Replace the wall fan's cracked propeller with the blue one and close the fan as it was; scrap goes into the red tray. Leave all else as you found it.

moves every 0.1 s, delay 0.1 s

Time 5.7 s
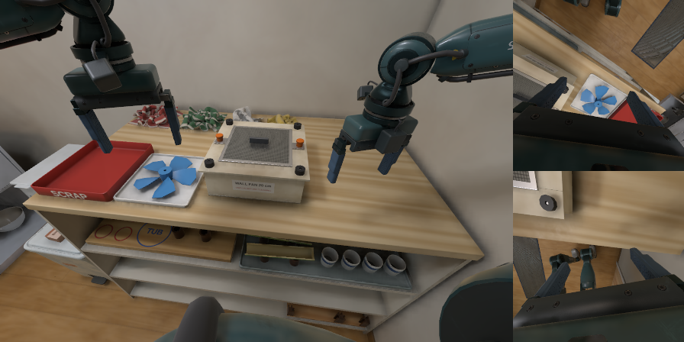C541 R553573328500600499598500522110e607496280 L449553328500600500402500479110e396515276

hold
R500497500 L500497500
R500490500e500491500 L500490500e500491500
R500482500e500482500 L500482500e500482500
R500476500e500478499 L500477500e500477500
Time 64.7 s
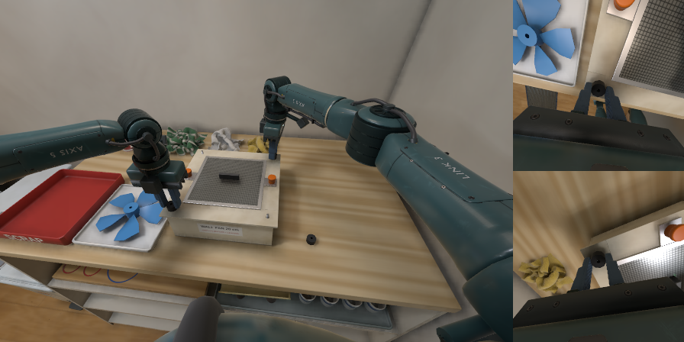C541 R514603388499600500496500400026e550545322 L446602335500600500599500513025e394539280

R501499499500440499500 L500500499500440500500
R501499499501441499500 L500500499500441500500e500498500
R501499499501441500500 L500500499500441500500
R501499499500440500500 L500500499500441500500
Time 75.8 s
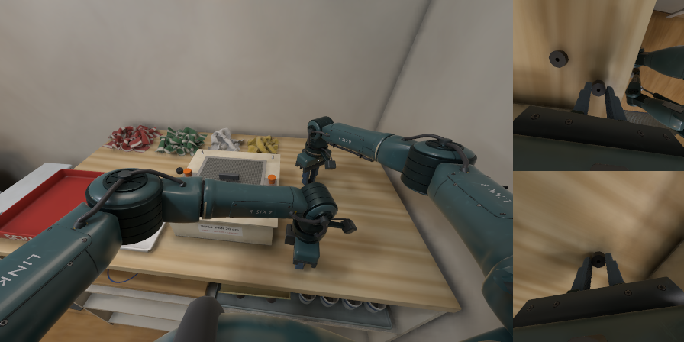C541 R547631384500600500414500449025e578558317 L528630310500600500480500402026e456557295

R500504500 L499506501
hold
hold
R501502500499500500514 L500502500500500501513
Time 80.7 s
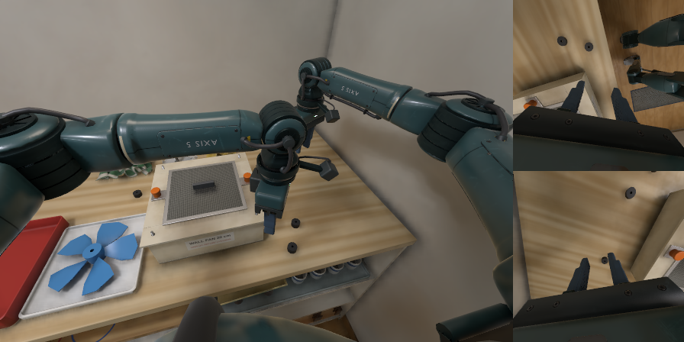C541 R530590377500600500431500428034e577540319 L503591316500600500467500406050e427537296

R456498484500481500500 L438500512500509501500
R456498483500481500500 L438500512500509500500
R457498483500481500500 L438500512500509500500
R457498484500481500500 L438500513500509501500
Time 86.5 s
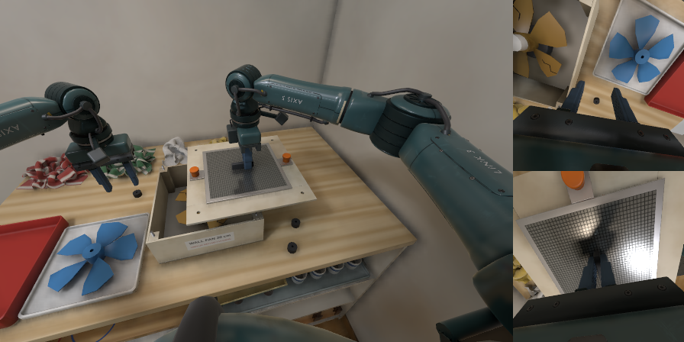C541 R500590358500600500524500403009e568541321 L423592343500600500404500473050e390539277

R550498509 L561503515500530500500
R550499509 L560503514500529500500
R549499508 L558503514500528500500
R544499507 L550504512500524500500
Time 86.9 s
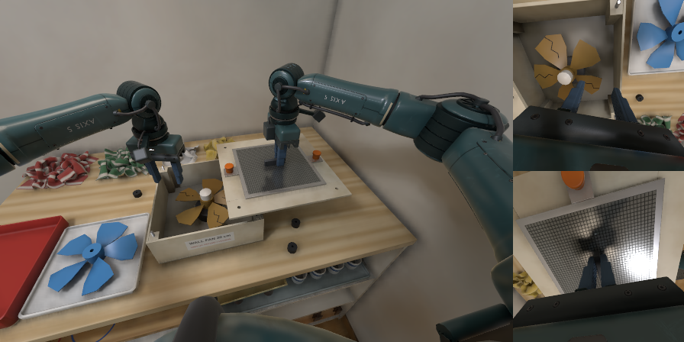C541 R521590362500600500524500403009e584541317 L450594349500600500402500517050e408540289

R537498506 L538505509500519500500
R526498504 L522505505500511499500
R516498502 L509503502501504499500
R507498501 L502501500501501500500
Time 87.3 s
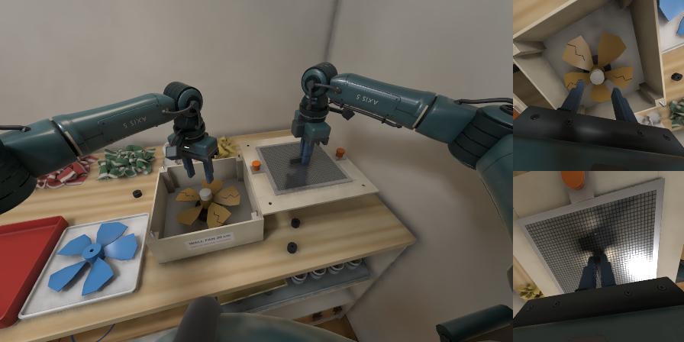C541 R536590364500600500524500403009e591541313 L464596353500600500408500540050e417541293

hold
L499500500
hold
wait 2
L500505499
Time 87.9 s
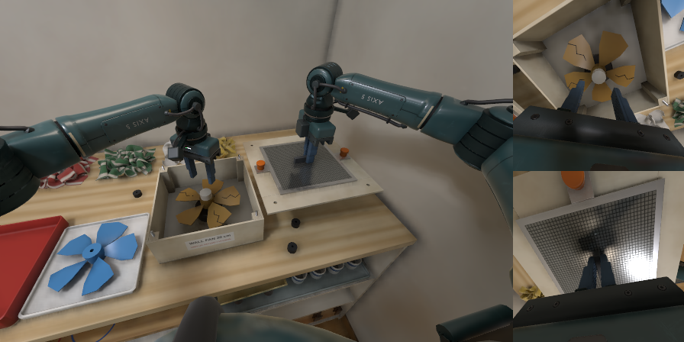C541 R537590364500600500524500403009e592541313 L464596353500600500409500541050e417541293

L499512499
L499521500
L499526500
L500525499
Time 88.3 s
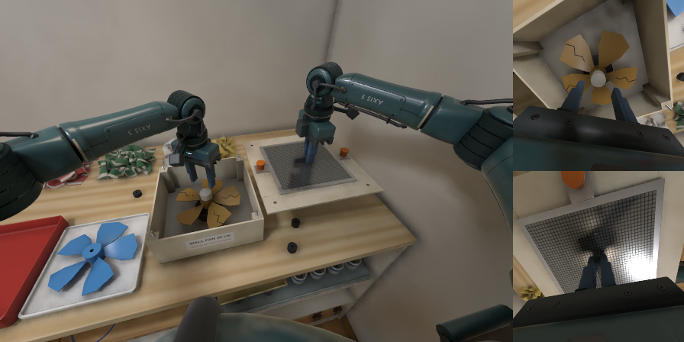C541 R537590364500600500524500403009e592541313 L464603353500600500409500541050e417545293

L499520499
L499514499
L500508500500500499460
L500504500500500500460
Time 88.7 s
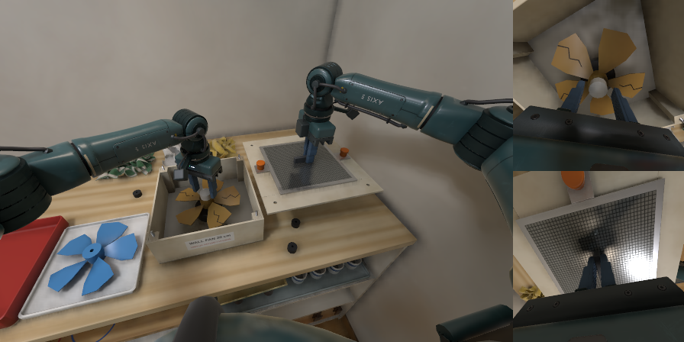C541 R537590364500600500524500403009e592541313 L463611352500600500409500541048e417549293

L500501500500500500460
L500500500500500500465
L500499500500496500500
L500499500500476500500
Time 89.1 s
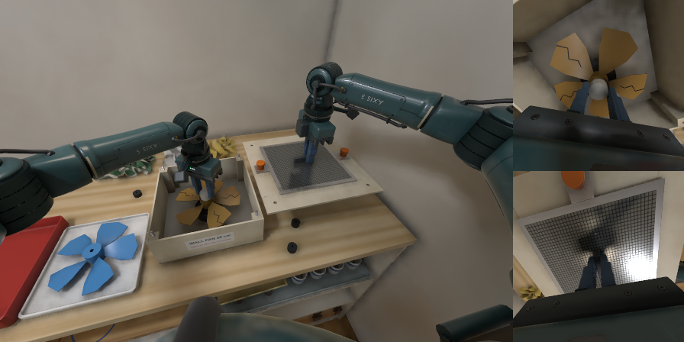C541 R537590364500600500524500403009e592541313 L464611352500600500408500540033e417549293

L500499500500454500500
L500499500500444500500
L499499500501442500500
L499499500501442500500
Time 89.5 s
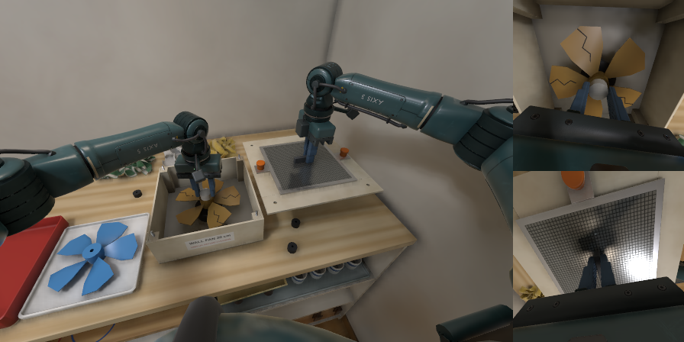C541 R537590364500600500524500403009e592541313 L464611352500600500403500475033e418549293

L499499500501442500500
L499499500501442500500
L499499500501442500500
L499499500501442500500
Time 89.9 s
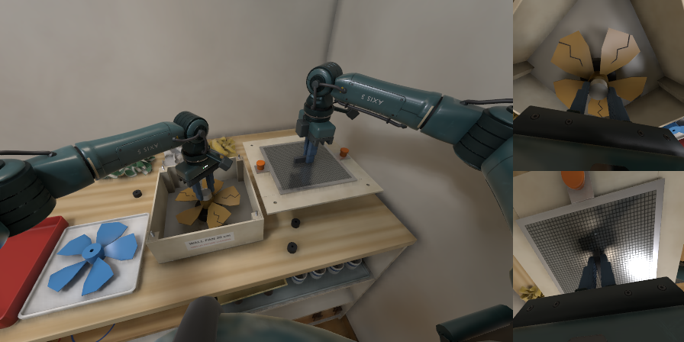C541 R537590364500600500524500403009e591541313 L464611352500600499457499410033e418550293

L499499500501442500500
L499499500501442500500
L499499500501442500500
L499499499501442500500
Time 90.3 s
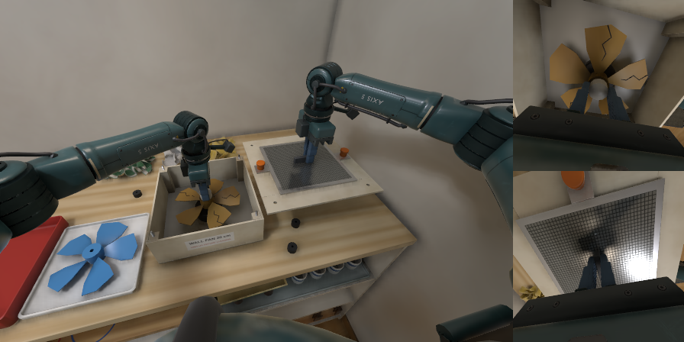C541 R537590364500600500524500403009e592541313 L464611352500600499541499409033e418551293

L499499499501442501500
L499499499501442501500e499497500
L499499499501442501500
L499499499500443501500
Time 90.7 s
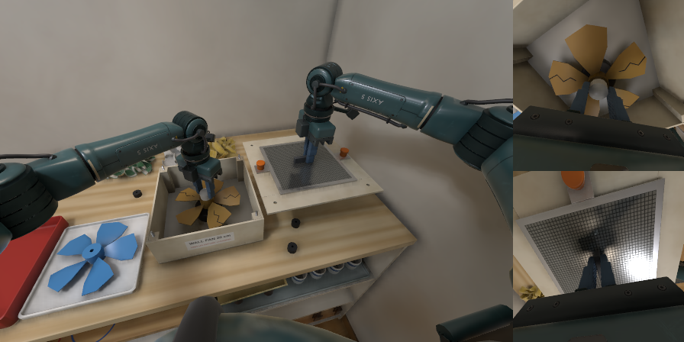C541 R537590364500600500524500403009e592541313 L464611353501600500596499473033e417551293

L499499499500443501500
L499499499500442501500
L500499499500442501500
L500499499500442501500
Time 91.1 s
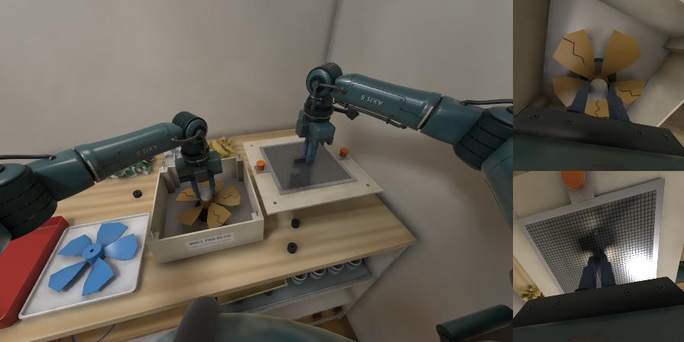C541 R537590364500600500524500403009e592541313 L464611353501600500583499556033e417552292

L500499499500442500500
L500499499500442500500
L500499499500442500500
L500499499500443500500
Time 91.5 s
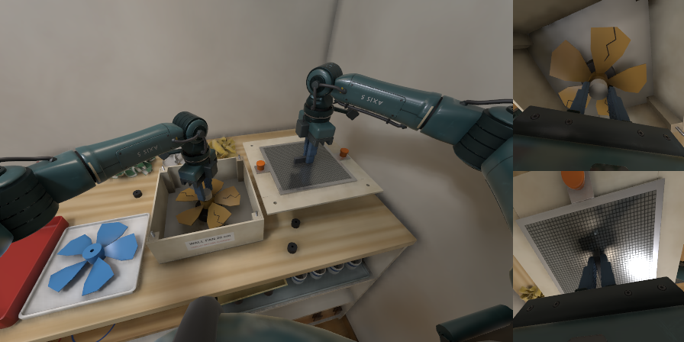C541 R537590364500600500524500403009e592541313 L463611352500600500510500599033e418553292

L500499500500447500500
L500499500500466500500
hold
L500499500500498500500
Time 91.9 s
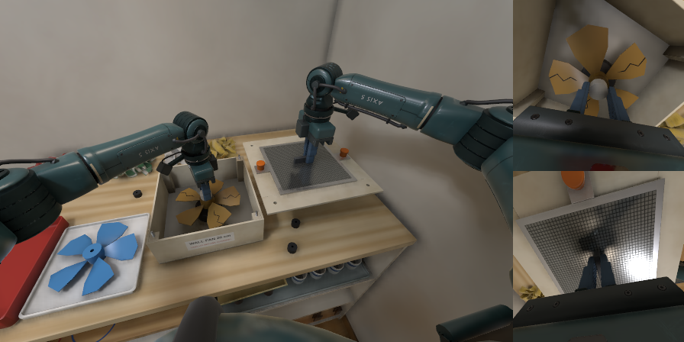C541 R537590364500600500524500403009e592541313 L464611352500600500450500587033e418553292

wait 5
L500498500
hold
hold
L500498500500500500511
hold
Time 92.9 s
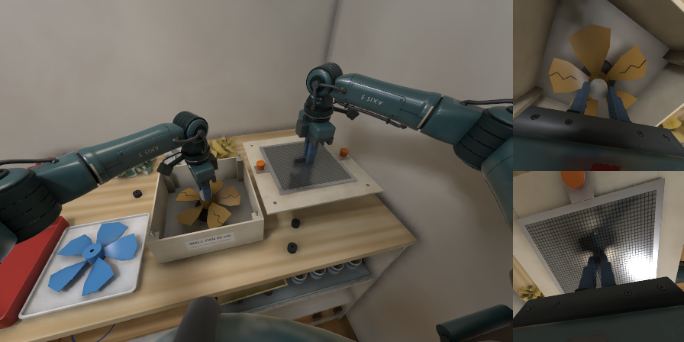C541 R537590364500600500524500403009e592541313 L464611352500600500450500587036e418553292

hold
hold
L500501499500513500500
L500501499500537500500
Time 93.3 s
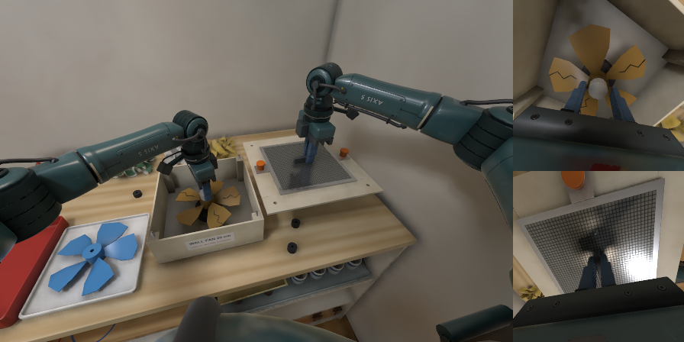C541 R537590364500600500524500403009e592541313 L464611352500600500457500590044e418553292

L500500500500554500500
L500500500500559500500
L500500500500559500500
L500500500500559500500
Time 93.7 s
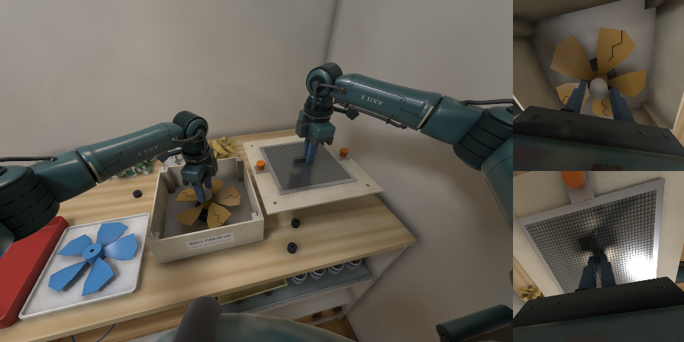C541 R537590364500600500524500403009e592541313 L464611353500600500539500592044e418552293

L500499500499559500500
L500499499499559500500
L500500499500559500500
L500500500500559500500
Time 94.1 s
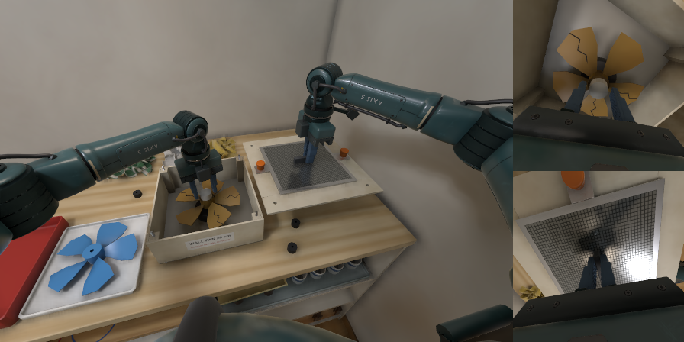C541 R537590364500600500524500403009e592541313 L464611352500600500596500528044e418551293

L500500500500559500500
L500500500500560500500
L499500500500560500500
L500500500500559500500
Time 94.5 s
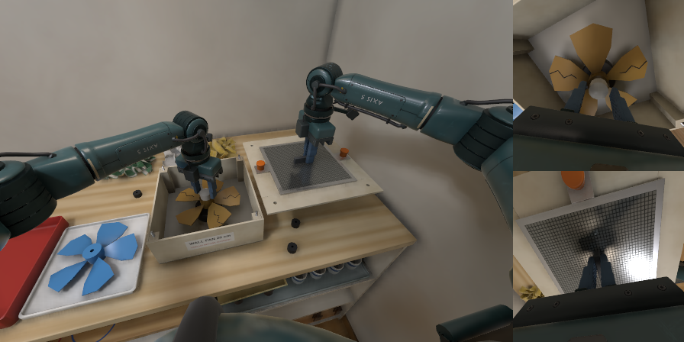C541 R537590364500600500524500403009e592541313 L464611353500600500582500442044e418550293

L500500499500559500500
L500499499500559500500
L500499500500559500500
L500500500499559500500
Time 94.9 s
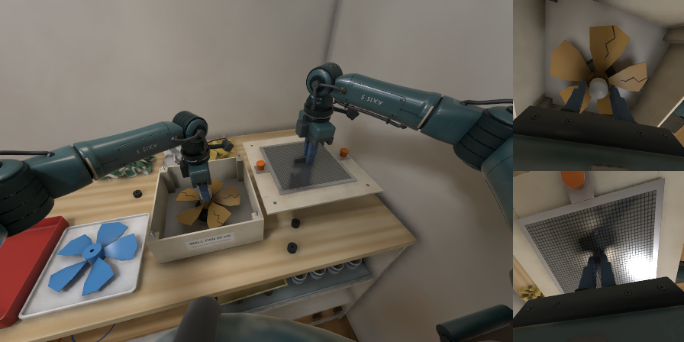C541 R537590364500600500524500403009e592541313 L464611352500600500506500400044e417549293

L500500500499559500500
L500500500500559500500
L500500500500559500500
L500499500500560500500
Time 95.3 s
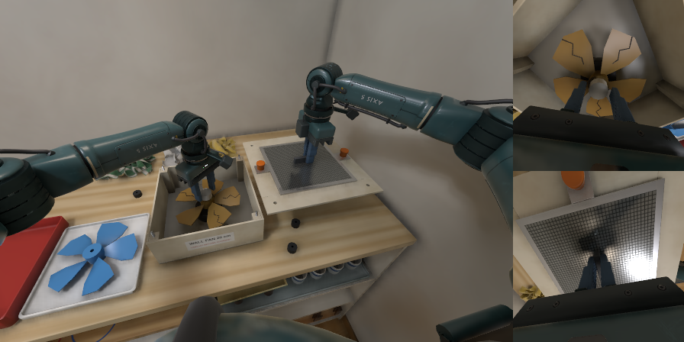C541 R537590364500600500524500403009e592541313 L464611353500600500426500432044e418549293

L500499500500546500460
L500500499500522500460
L500500499500506500460
L500500500500500500465
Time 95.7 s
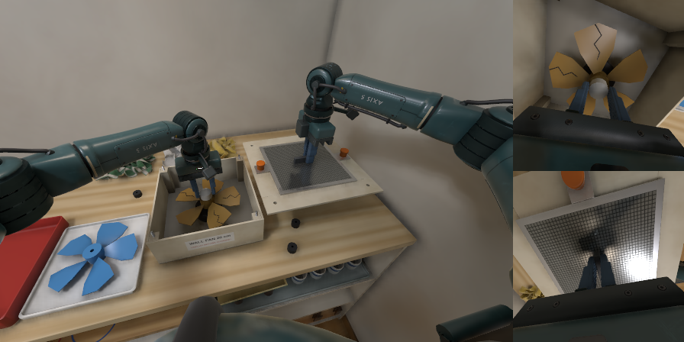C541 R537590364500600500524500403009e592541313 L464611352500600500405500469033e417549293

hold
hold
L500500500500487500500
L500500500500463500500
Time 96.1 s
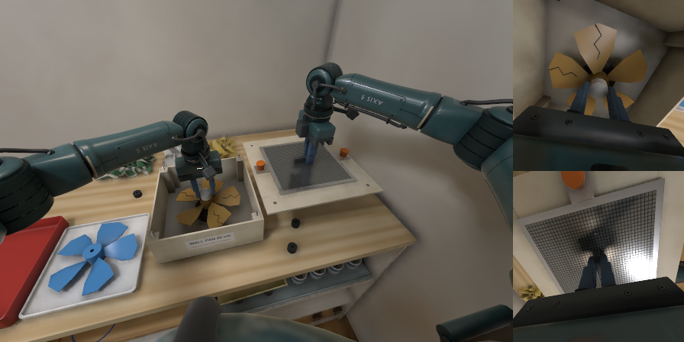C541 R537590364500600500524500403009e592541313 L464611353500600500408500461033e418549293

L500500500500446500500
L500500500500441500500
L500500500501441500500
L499500500501441500500
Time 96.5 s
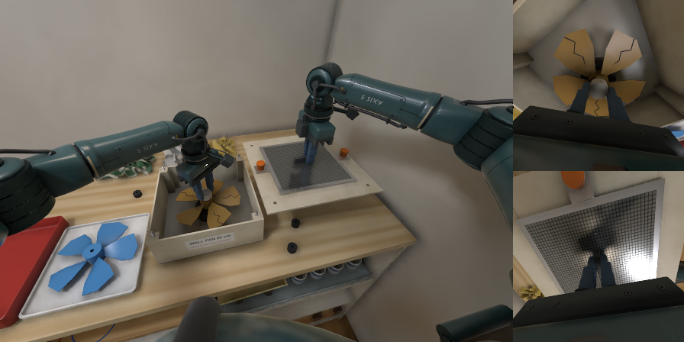C541 R537590364500600500524500403009e592541313 L464611353500600500468500405033e418549293

L499500500500441500500
L500500500501441500500
L500500500501441500500
L500500500501441500500
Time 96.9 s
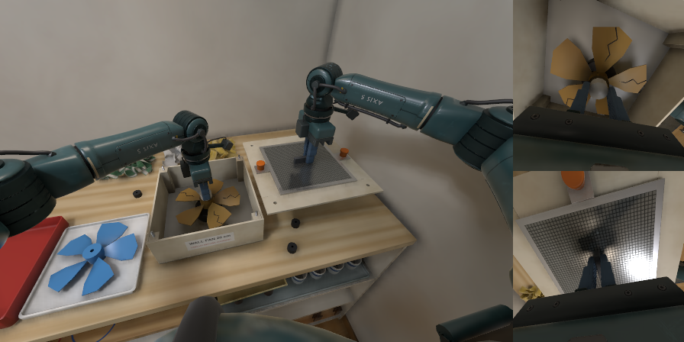C541 R537590364500600500524500403009e592541313 L464611352500600499553499415033e418550293

L500500500501440500500
L500500500501440500500
L500500500501441500500
L500500500500441500500
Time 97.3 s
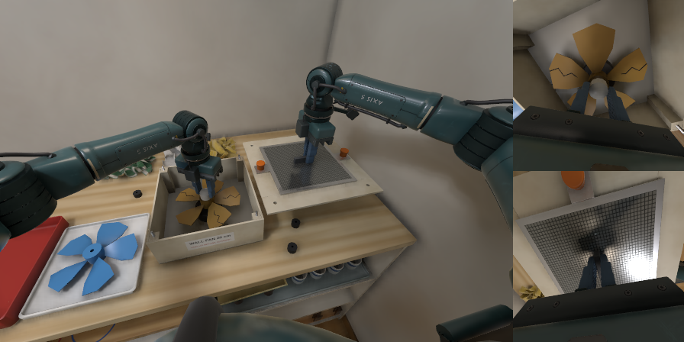C541 R537590364500600500524500403009e592541313 L464611353501600500599499489033e418551293

L500500499500441500500
L500500499500441501500
L500500500500441500500
L500500500500440500500
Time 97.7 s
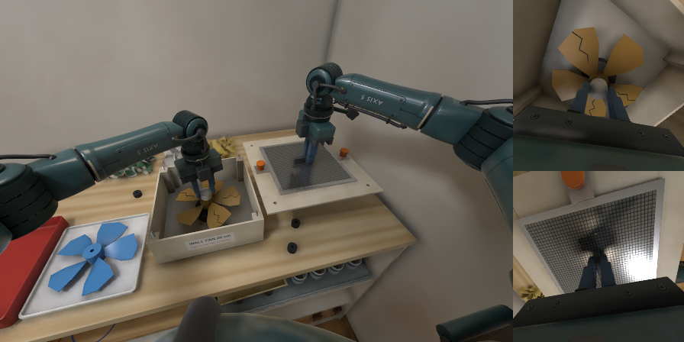C541 R537590364500600500524500403009e592541313 L464611353501600500571500570033e418552293

L500500500500440500500
L500500500501441500500
L500500500500441500500
L500500500500441500500
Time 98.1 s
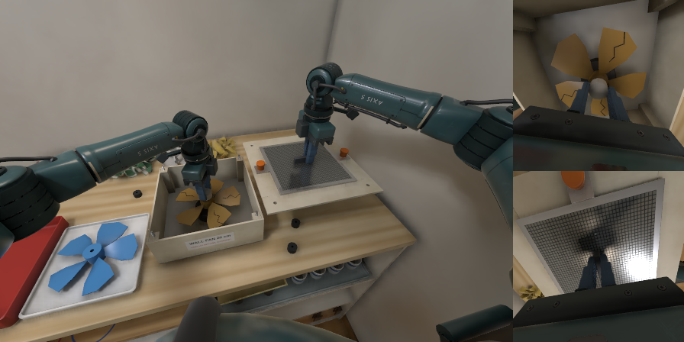C541 R537590364500600500524500403009e592541313 L464611353500600500490500599033e418553293

L500500500501454500500
L500500500500477500500
hold
hold
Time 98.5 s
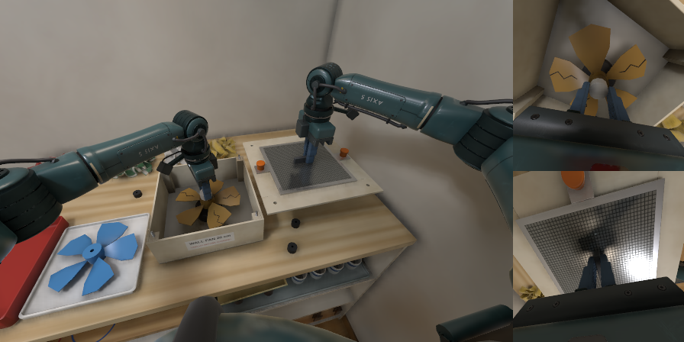C541 R537590364500600500524500403009e592541313 L464611353500600500450501586033e418553293

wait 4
L500501500
hold
hold
L500501500500500500511
hold
hold
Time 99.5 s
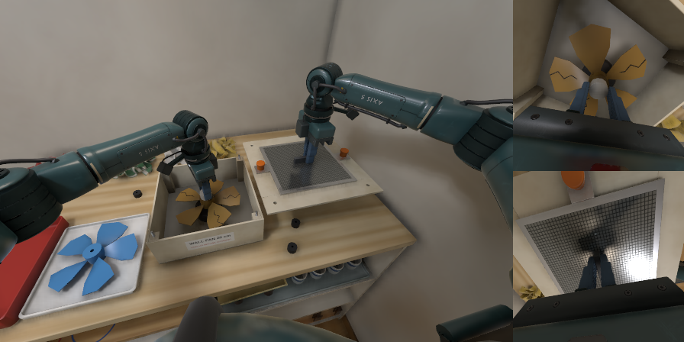C541 R537590364500600500524500403009e592541313 L464611353500600499450501586042e418553293

hold
L500499499501514500500
L500499499500537500500
L499499500500553500500
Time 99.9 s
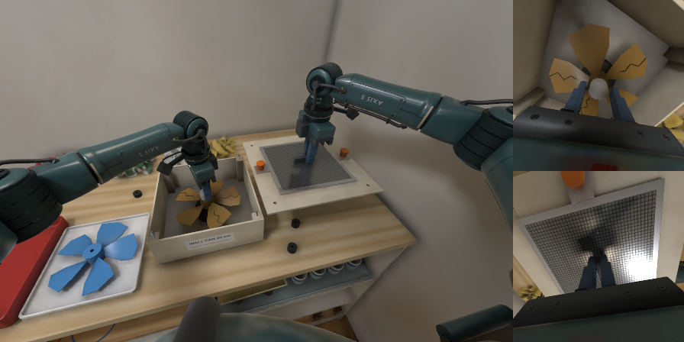C541 R537590364500600500524500403009e592541313 L464611352500600500464500593044e418553292

L500500500500559500500
L500500500500559500500
L500500500500559500500
L500500500500559500500
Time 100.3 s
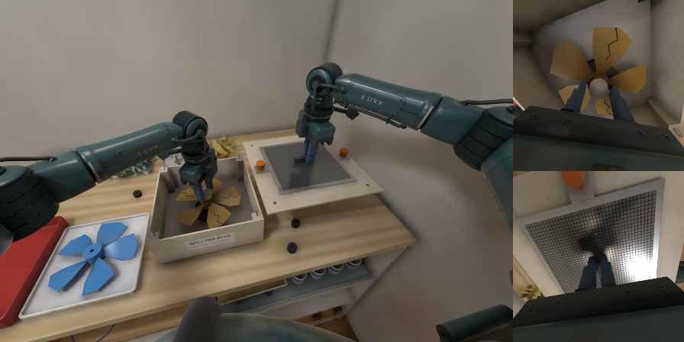C541 R537590364500600500524500403009e592541313 L464611353500600500548500587044e418552293

L500500499500559501500
L500500499500559501500
L500499500499560500500
L500499500499560500500
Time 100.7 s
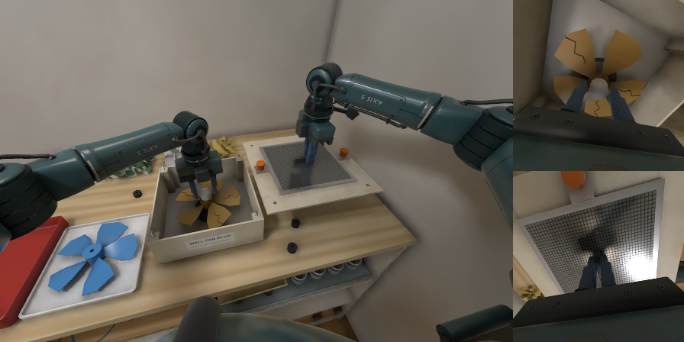C541 R537590364500600500524500403009e592541313 L464611352500600500599500517044e418551293

L500500500500559500500
L500500500500559500500
L499500500500559500500
L500500500500559500500
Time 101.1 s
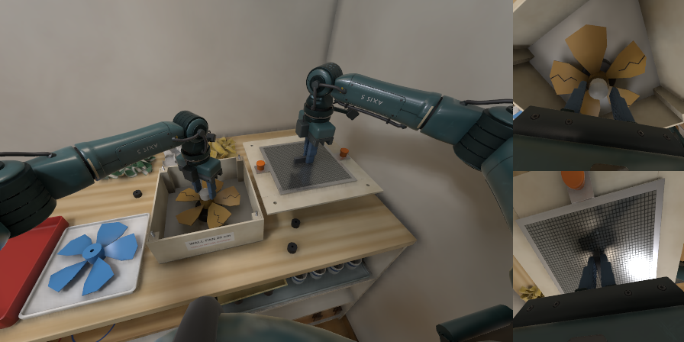C541 R537590364500600500524500403009e592541313 L464611353500600500575500434044e418550293

L500500499500559500500
L500500499499559500500
L500500500499559500500
L500499500500559500500
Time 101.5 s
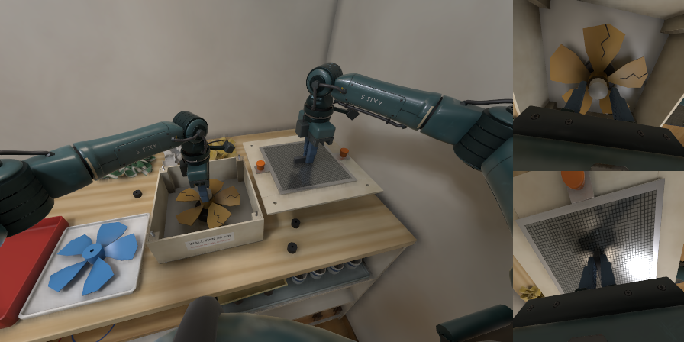C541 R537590364500600500524500403009e592541313 L464611352500600500496500400044e418549293

L500499500500560500500
L499500500500560500500
L500500500500559500500
L500500500500546500460
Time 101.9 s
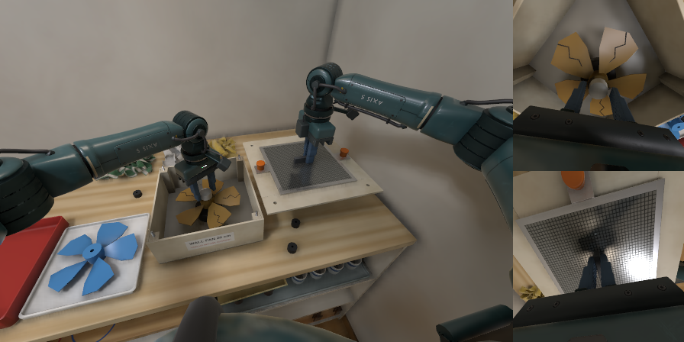C541 R537590364500600500524500403009e592541313 L463611353500600500419500441044e417549293

L500500500500522500460
L500500499500505500461
hold
L500500499500487500500
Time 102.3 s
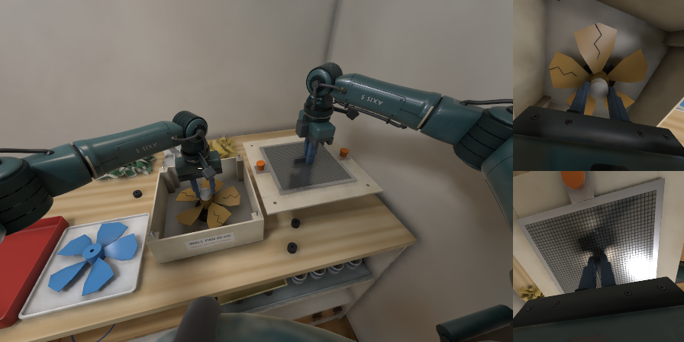C541 R537590364500600500524500403009e592541313 L464611353501600500405501468033e417549293

L500500499500463500500
L500500499500446500500
L500500499500441500500
L500500499500441500500
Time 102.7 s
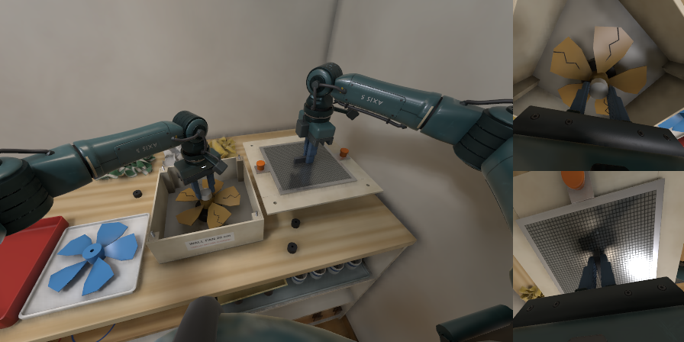C541 R537590364500600500524500403009e592541313 L464611353500600500438500421033e418549293

L500499499500441500500
L500499499500441500500
L500499500500441500500
L500499500501441500500
